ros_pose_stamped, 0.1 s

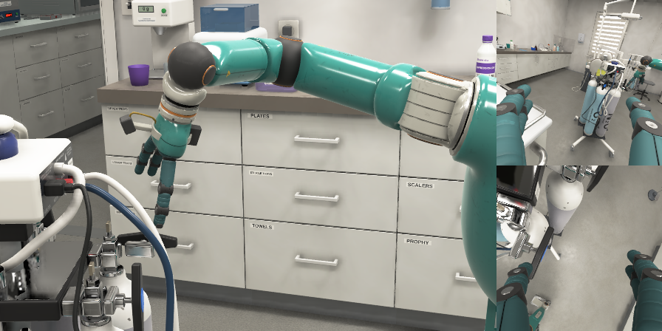R 176 -684 931, -9 -38 -92, -79 -53 30, 126, tips 0 -75 146, 12 74 147, -12 74 147. L 464 121 1082, 33 -94 -7, -93 -34 13, 126, tips 0 75 145, 12 -74 147, -12 -74 147. Camera 1217 -155 1311, -91 -31 -28, -32 95 -2
right_pose: {position: {x: 0.1761, y: -0.6836, z: 0.9311}, orientation: {x: 0.874, y: -0.443, z: 0.046, w: 0.196}}
right_gripper: {position: 0.1261}
right_thumb: {thumb_x: 0.0000, thumb_y: -0.0749, thumb_z: 0.1456}
right_index: {index_x: 0.0115, index_y: 0.0737, index_z: 0.1467}
right_middle: {middle_x: -0.0115, middle_y: 0.0736, middle_z: 0.1467}
left_pose: {position: {x: 0.4643, y: 0.1207, z: 1.0819}, orientation: {x: 0.624, y: -0.382, z: 0.528, w: 0.431}}
left_gripper: {position: 0.1261}
left_thumb: {thumb_x: 0.0000, thumb_y: 0.0752, thumb_z: 0.1454}
left_index: {index_x: 0.0115, index_y: -0.0741, index_z: 0.1465}
left_middle: {middle_x: -0.0115, middle_y: -0.0741, middle_z: 0.1465}

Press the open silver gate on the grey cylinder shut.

right_pose: {position: {x: 0.1831, y: -0.6840, z: 0.9167}, orientation: {x: 0.874, y: -0.442, z: 0.048, w: 0.196}}
left_pose: {position: {x: 0.4644, y: 0.1206, z: 1.0819}, orientation: {x: 0.624, y: -0.382, z: 0.528, w: 0.431}}
